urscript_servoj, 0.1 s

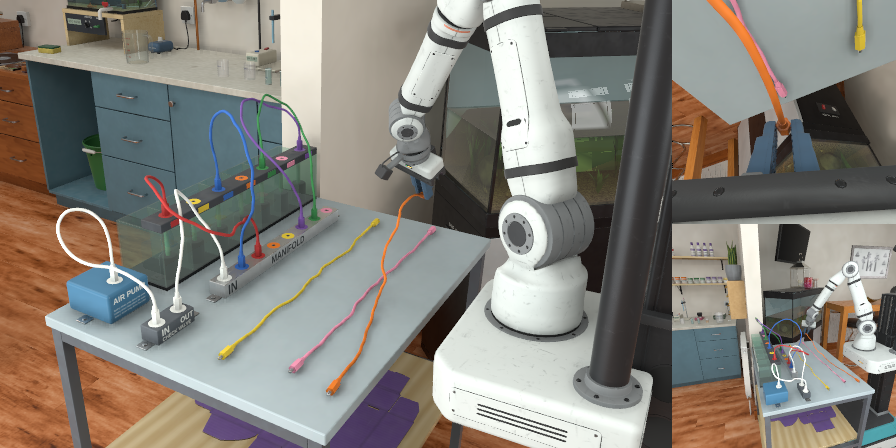R joints 31 14 132 -62 29 -48, 438 -307 127, -1 -52 -85, 95 -27 15, 14. Torso joints 492. Camera -60 984 671, 44 -79 -42, -87 -50 2
servoj([0.5340, 0.2518, 2.2973, -1.0735, 0.5144, -0.8363])
rq_move(224)
set_torso([0.492])

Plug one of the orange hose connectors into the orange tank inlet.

servoj([0.5160, 0.2289, 2.1624, -0.6283, 0.5451, -1.1939])
rq_move(255)
